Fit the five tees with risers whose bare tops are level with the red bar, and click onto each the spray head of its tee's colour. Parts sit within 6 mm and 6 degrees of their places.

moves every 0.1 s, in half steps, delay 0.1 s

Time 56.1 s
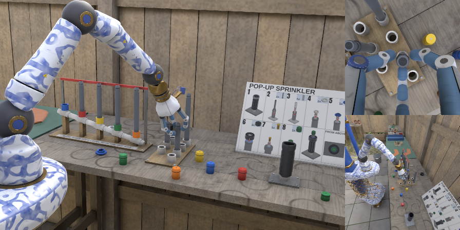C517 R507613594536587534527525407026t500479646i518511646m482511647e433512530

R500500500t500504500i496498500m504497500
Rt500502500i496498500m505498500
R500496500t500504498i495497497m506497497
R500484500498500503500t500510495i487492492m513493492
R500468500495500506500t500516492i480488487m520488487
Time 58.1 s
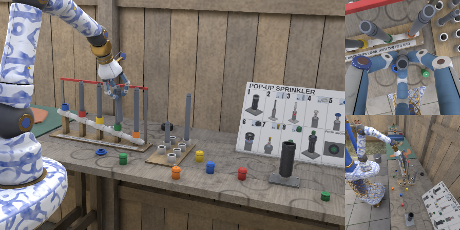C517 R446585611523590536550521416016t500484646i515509645m487507646e403498519

R405484528499484502500
R403486531499484502500
R404486532500486500500i482488489
R404486532500486500500
R406486534499486502500e496504515
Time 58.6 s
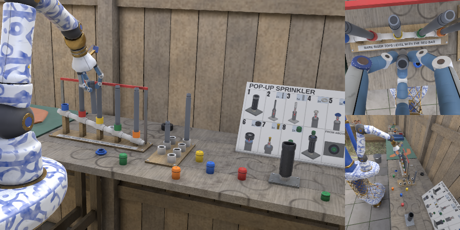C517 R419581619518590539562521424016t500484646i515508645m487507646e398498518

R405486535499488502500
R408484538499488502500
R407486542498488503500
R413486547498490503500t500516492m518489489
R427488552499494502500
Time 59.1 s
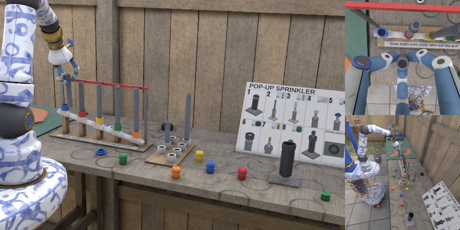C517 R395577628512591539569520431016t500484646i515508645m487507646e396500526

R441490553500494500500
R467494543
R490498530
R501498516
hold
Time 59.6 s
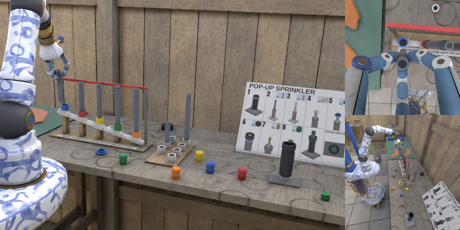C517 R382575641511592538572519433016t500484646i515508645m487507646e393505538

hold
hold
R507502513
R512506527500498503500
R514510528
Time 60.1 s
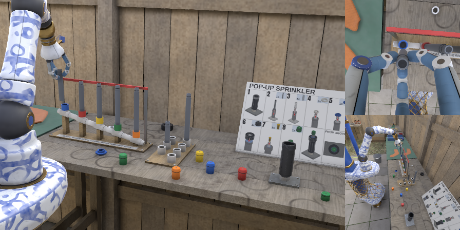C517 R383575643510592538572520434016t500484646i515508645m487507646e394506540

R510510523499500502500
R505512514
R501516506
R499518502502500501500
R500524500i482487489m517489489
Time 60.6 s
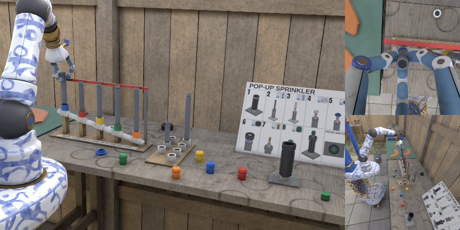C517 R384579647509592538572521434016t500484646i515508645m487507646e395509545

R503528500
R500526500
R500524500
R500520500
R500510500
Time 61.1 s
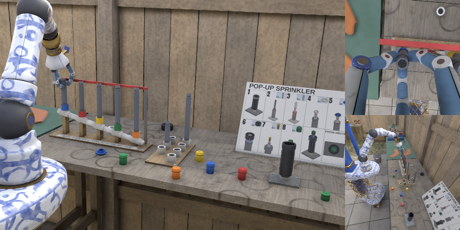C517 R384586648508592538572521434016t500483646i515508646m487507646e395510546

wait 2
Rt501512494i486490492m513492492
R500500500t500504498i495497498m505497498
Rt500499500i501500500m499500500
R500498497t500499500i501501500m499501500
R499498494t500499500i501501500m498501500
R499496489t500498500i501501500m498501500
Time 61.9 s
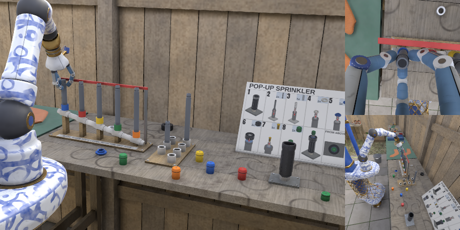C517 R384587647508592538572521434021t500481646i517509646m486508646e395510546

R496492479t500494500i505503500m494503500e505488484
R495490464500502500500t500489500i510506500m489506500
R506498436501506498500t500486500i512507500m487507500
R519512413504508498500t500491500i508505500
R540522409505510496500m494504500
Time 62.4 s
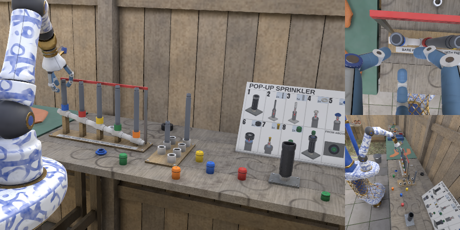C517 R384586638510592539571521433041t500470646i525514646m476513646e395505538

R560528415505510496500
R571530424504512495500
R578530429502514497500
R580530433501514498500
R582530437498516499500
